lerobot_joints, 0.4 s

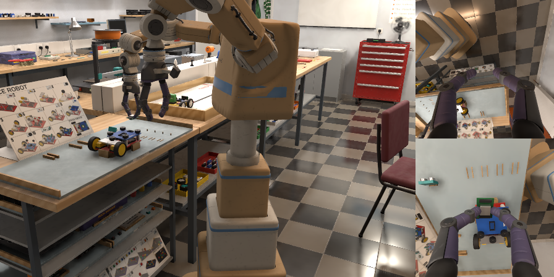R joints 99 32 -114 80 -72 10 -3, 449 -302 136, 0 0 -100, -78 62 0, 16, tips 0 -15 146, 0 18 148. L joints 141 46 -123 128 -74 30 37, 308 308 301, 0 0 -100, 63 78 0, 31, tips 0 24 146, 0 -23 147. Torso joints 607. Base. Camera 240 1385 588, -7 -95 -32, -100 7 2
{"right_j1.pos": 98.9, "right_j2.pos": 31.5, "right_j3.pos": -114.0, "right_j4.pos": 80.2, "right_j5.pos": -71.7, "right_j6.pos": 10.5, "right_j7.pos": -2.5, "right_grip.pos": 13, "right_thumb_x.pos": 0.0, "right_thumb_y.pos": -14.7, "right_thumb_z.pos": 145.5, "right_index_x.pos": 0.0, "right_index_y.pos": 18.2, "right_index_z.pos": 147.7, "left_j1.pos": 141.2, "left_j2.pos": 45.8, "left_j3.pos": -123.3, "left_j4.pos": 127.6, "left_j5.pos": -73.8, "left_j6.pos": 30.0, "left_j7.pos": 37.3, "left_grip.pos": 24, "left_thumb_x.pos": 0.0, "left_thumb_y.pos": 23.9, "left_thumb_z.pos": 145.8, "left_index_x.pos": 0.0, "left_index_y.pos": -23.3, "left_index_z.pos": 146.8, "t1.pos": 606.8, "forward.pos": 0.0, "left.pos": 0.0, "turn_left.pos": 0.0}

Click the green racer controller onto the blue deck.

{"right_j1.pos": 95.6, "right_j2.pos": 12.8, "right_j3.pos": -115.0, "right_j4.pos": 61.8, "right_j5.pos": -70.6, "right_j6.pos": 15.5, "right_j7.pos": -8.2, "right_grip.pos": 1, "right_thumb_x.pos": 0.0, "right_thumb_y.pos": 11.3, "right_thumb_z.pos": 131.8, "right_index_x.pos": 0.0, "right_index_y.pos": -22.1, "right_index_z.pos": 123.5, "left_j1.pos": 141.2, "left_j2.pos": 45.9, "left_j3.pos": -123.3, "left_j4.pos": 127.7, "left_j5.pos": -73.8, "left_j6.pos": 30.0, "left_j7.pos": 37.3, "left_grip.pos": 25, "left_thumb_x.pos": 0.0, "left_thumb_y.pos": 23.9, "left_thumb_z.pos": 145.8, "left_index_x.pos": 0.0, "left_index_y.pos": -23.7, "left_index_z.pos": 147.0, "t1.pos": 606.8, "forward.pos": -0.1, "left.pos": 0.0, "turn_left.pos": 0.0}
